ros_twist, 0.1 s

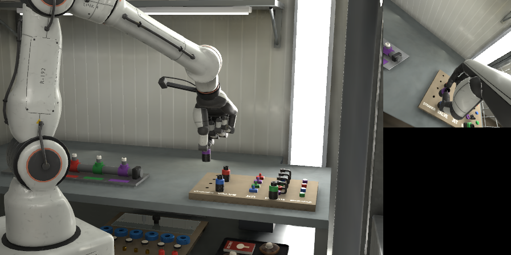R 568 -24 133, 0 0 -100, 87 50 0, 7, tips 24 47 155, 25 85 157, 9 64 89, -14 61 79, -31 60 72. Base. Camera -445 -993 472, 69 70 -19, 71 -70 1

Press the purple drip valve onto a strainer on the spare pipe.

twist: {linear: {x: -0.078, y: 0.264, z: 0.001}, angular: {x: 0.00, y: 0.00, z: 0.00}}
gripper: {position: 0.000}
thumb: {thumb_x: 0.000, thumb_y: 0.000, thumb_z: 0.000}
index: {index_x: 0.000, index_y: 0.000, index_z: 0.000}
middle: {middle_x: 0.000, middle_y: 0.000, middle_z: 0.000}
ring: {ring_x: 0.000, ring_y: 0.000, ring_z: 0.000}
little: {little_x: 0.000, little_y: 0.000, little_z: 0.000}
cmd_vel: {linear: {x: 0.000, y: 0.000}, angular: {z: 0.00}}
